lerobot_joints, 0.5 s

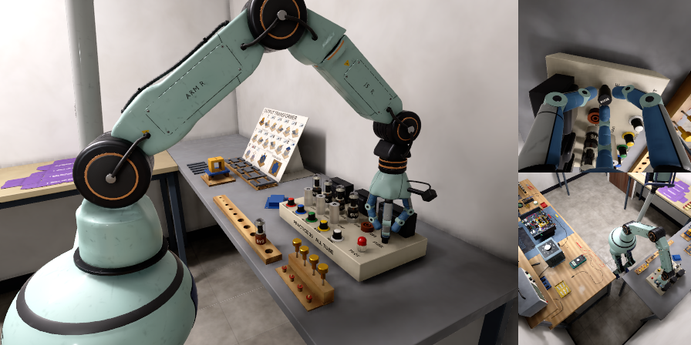R joints 10 39 88 1 46 -172, 540 -98 97, 0 -1 -100, -95 32 0, 27, tips 0 -22 146, 18 11 147, -19 11 147. Torso joints 284. Base. Camera -5 -586 493, 38 86 -33, 91 -42 -5
{"j1.pos": 9.8, "j2.pos": 39.2, "j3.pos": 87.8, "j4.pos": 1.3, "j5.pos": 45.9, "j6.pos": -172.0, "grip.pos": 19, "thumb_x.pos": 0.0, "thumb_y.pos": -21.6, "thumb_z.pos": 146.4, "index_x.pos": 18.5, "index_y.pos": 10.7, "index_z.pos": 146.5, "middle_x.pos": -19.1, "middle_y.pos": 10.9, "middle_z.pos": 147.0, "t1.pos": 284.5, "forward.pos": 0.0, "left.pos": 0.0, "turn_left.pos": 0.0}

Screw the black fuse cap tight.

{"j1.pos": 9.8, "j2.pos": 39.2, "j3.pos": 87.8, "j4.pos": 1.3, "j5.pos": 45.9, "j6.pos": -171.9, "grip.pos": 2, "thumb_x.pos": 0.0, "thumb_y.pos": -11.0, "thumb_z.pos": 143.4, "index_x.pos": 7.1, "index_y.pos": 4.1, "index_z.pos": 142.0, "middle_x.pos": -5.9, "middle_y.pos": 3.5, "middle_z.pos": 142.3, "t1.pos": 284.4, "forward.pos": 0.0, "left.pos": 0.0, "turn_left.pos": 0.0}
